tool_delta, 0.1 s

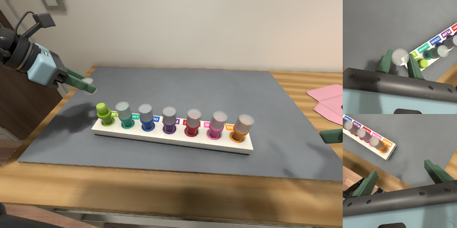R 308 193 168, -35 83 44, 81 3 58, 110. L -235 230 336, 48 79 38, 62 1 -79, 34. Base. Head 10 46. Camera 368, 0 72 69, 100 0 0

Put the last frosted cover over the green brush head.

R476526478495495506500 L484542478490500512498 B500500500 E500499
